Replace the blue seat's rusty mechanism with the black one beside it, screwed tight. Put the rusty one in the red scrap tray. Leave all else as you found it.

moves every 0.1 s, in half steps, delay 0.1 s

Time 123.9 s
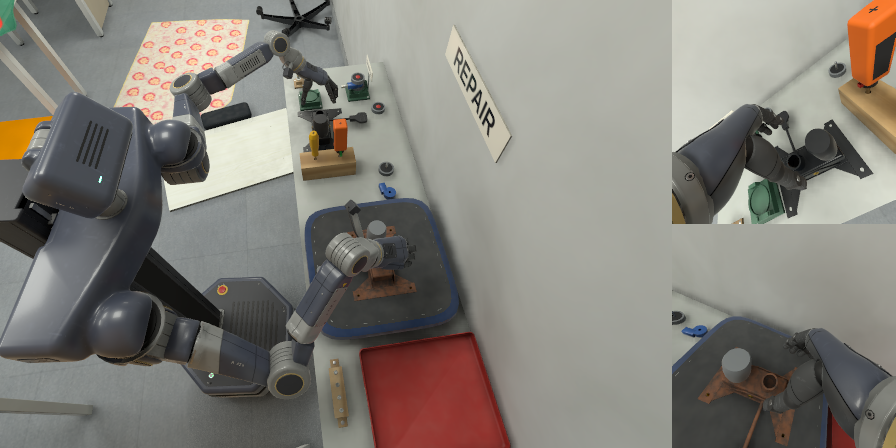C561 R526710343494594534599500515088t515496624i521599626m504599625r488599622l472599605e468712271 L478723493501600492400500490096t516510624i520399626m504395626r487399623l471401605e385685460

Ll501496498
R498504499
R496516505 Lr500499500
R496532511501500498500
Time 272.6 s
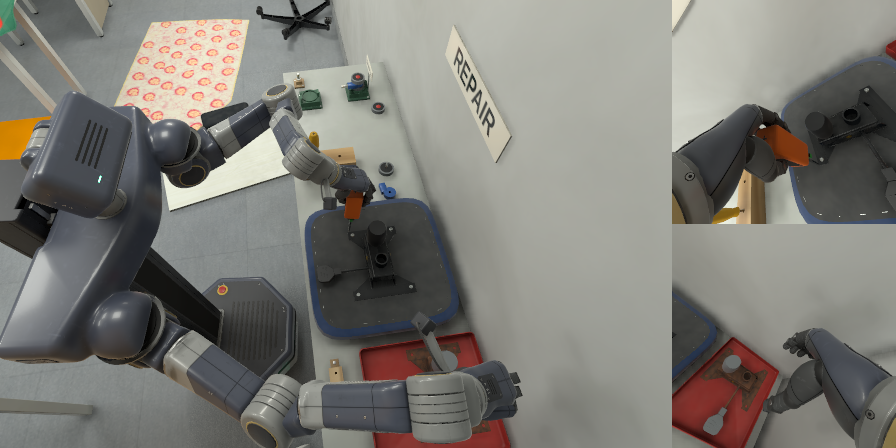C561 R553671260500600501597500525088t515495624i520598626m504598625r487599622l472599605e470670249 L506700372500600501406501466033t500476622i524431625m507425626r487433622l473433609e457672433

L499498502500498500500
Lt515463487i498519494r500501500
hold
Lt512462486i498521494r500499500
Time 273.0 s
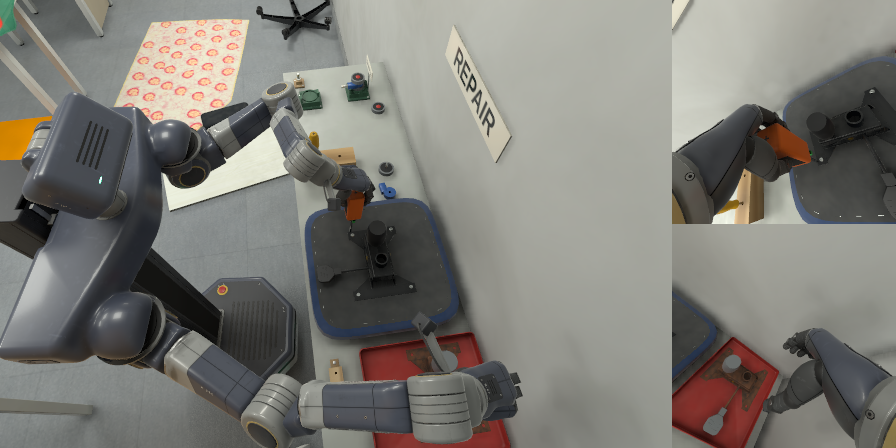C561 R553671261500600501597500525088t515495624i520598626m504598625r487599622l472599605e470670249 L506700372500600500407500464035t508478624i523429626m505426626r487435621l473433609e458672433

hold
L498494499
L498480499e499474497
L498466499e494452500
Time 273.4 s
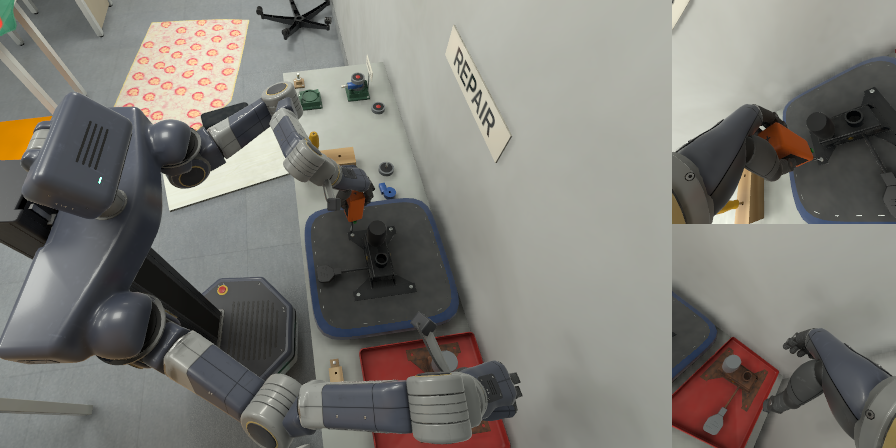C561 R553671261500600501597500525088t515495624i520598626m504598625r487599622l472599605e470670249 L506700372500600500407500464036t513478624i523428626m505427626r487434621l473433609e457669433

L496462501e489444501
L496460499500502500500t508461485i498523493r501500500e487446500
L498454493500508500500e493460496
L499450483500514500500e501474490
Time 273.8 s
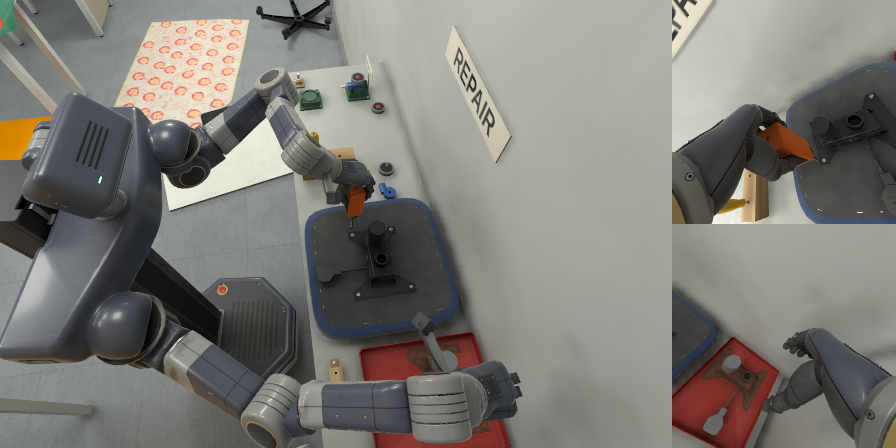C561 R553671260500600501597500525088t515495624i520598626m504598625r487599622l472599605e470670249 L506691371500600501406500465036t514478624i522428626m505427626r487434621l473433609e455658433

L501454465500522500500e510484482
L500460448501530498500e517490474
L500474435501534498500e520494469
L502486427500534500500e524498464
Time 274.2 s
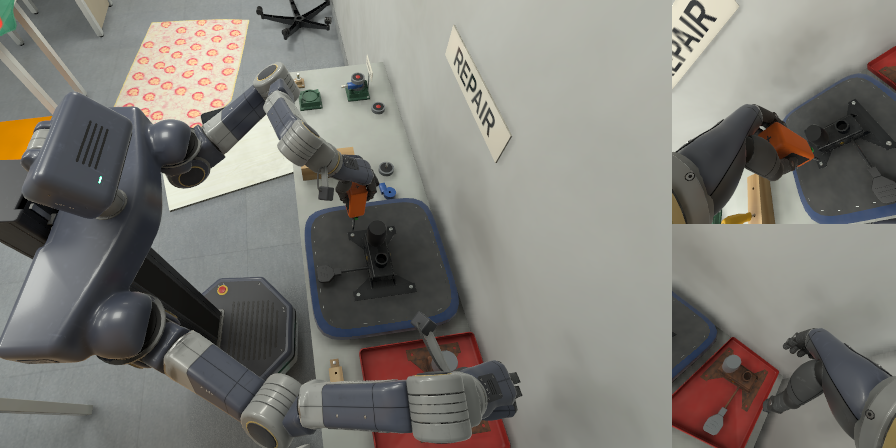C561 R553671261500600501597500525088t515495624i520598626m504598625r487599622l472599605e470670249 L507682362500600501401500483036t515478624i522428626m504427626r488434621l473433609e458655428

L502492427500534500500e524502464
L502494427499534497500e527512460
L501496429499532497500e528518457
L501496429500532500500
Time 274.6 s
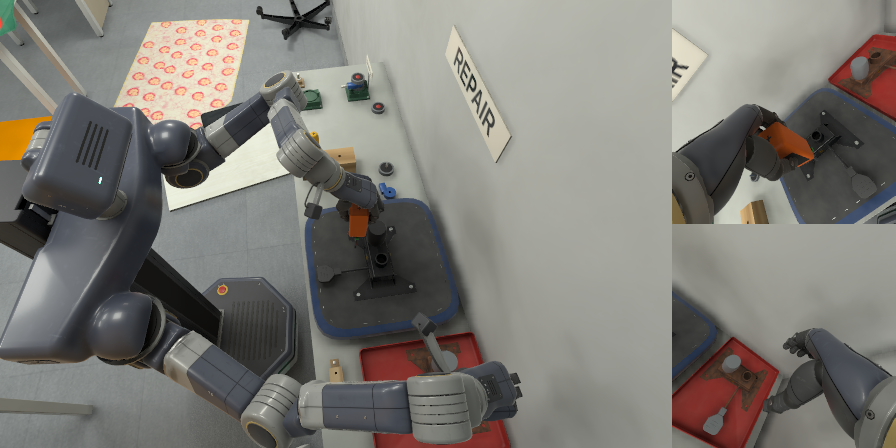C561 R553671260500600501597500525088t515495624i520598626m504598625r487599622l472599605e470670249 L508681345501600501400501510036t515478624i522428626m504427626r488435621l473433609e464657419

L502498427500534500500
L501504429499534497500
L500520441499532497500
L498536453498528499500
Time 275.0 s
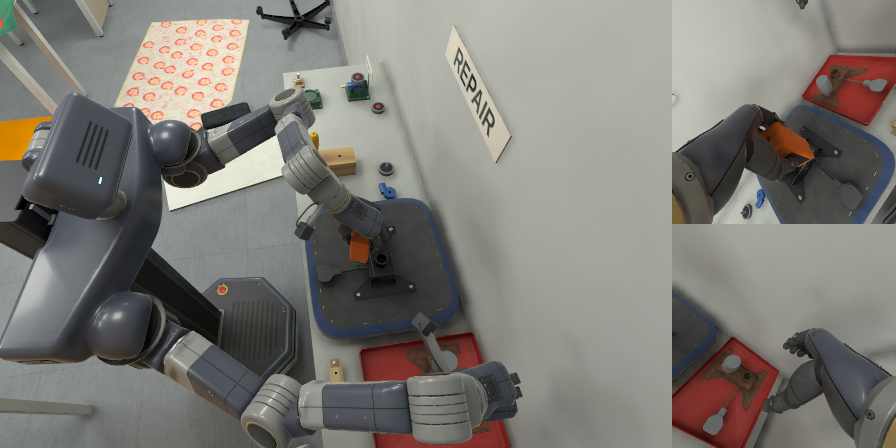C561 R553671260500600501597500525088t515495624i520598626m504598625r487599622l472599605e470670249 L509683329502600501406501535036t515478624i522428626m504427626r488435621l473433609e469661410

L498540472498522499500e508530494
L497536489500514500500e503524503
L497532497e501518503
L497530501e500518506
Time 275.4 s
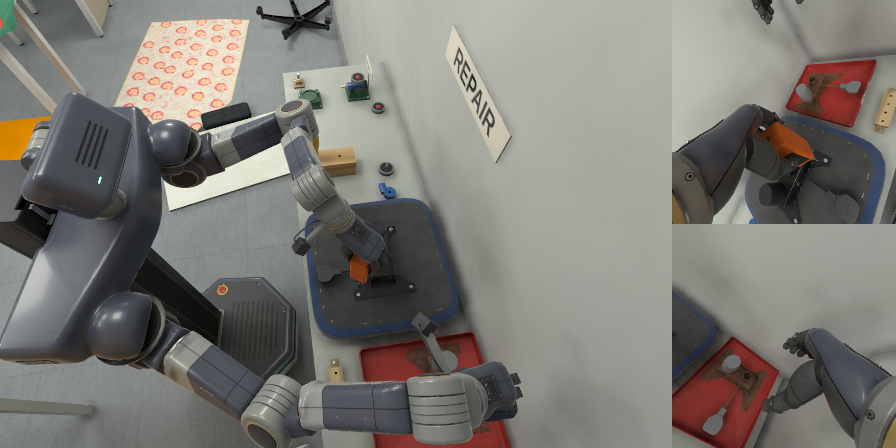C561 R553671260500600501597500525088t515495624i520598626m504598625r487599622l472599605e470670249 L509692324501600501412501548036t515478624i522428626m504428626r488435621l473433609e470666409

L497522501
L497512501
L497506503
L497504503
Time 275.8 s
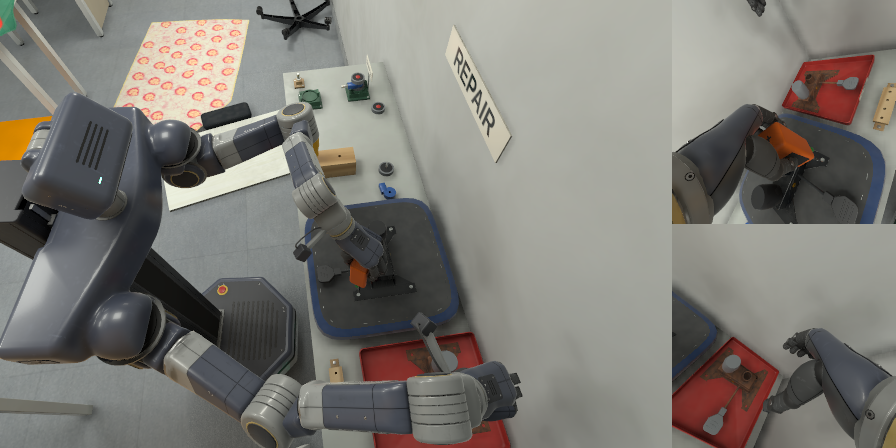C561 R553671260500600501597500525088t515495624i520598626m504598625r487599622l472599605e470670249 L509697323501600501412501548036t515478624i522428626m504428626r488435621l473433609e470668410

hold
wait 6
L497496503
hold
L497496503
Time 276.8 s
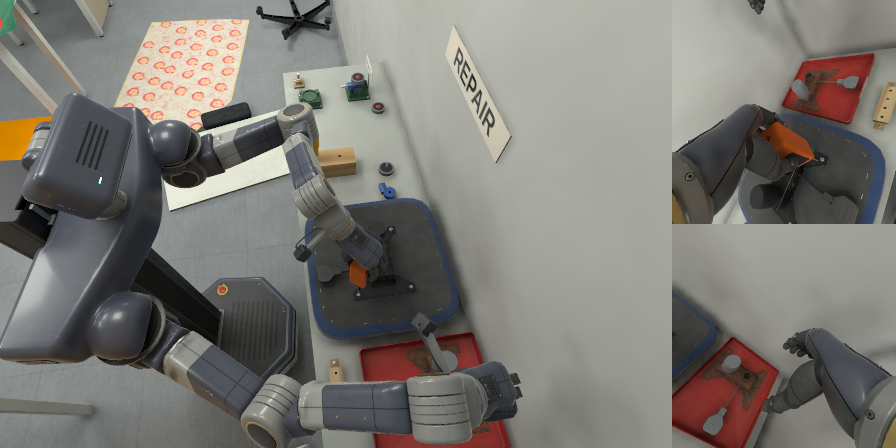C561 R553671260500600501597500525088t515495624i520598626m504598625r487599622l472599605e470670249 L509697324501600501412501548036t515478624i522428626m504428626r488435621l473433609e470669410

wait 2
L499496502496500499500
L499496504494500498500
hold
L497496501497500501500
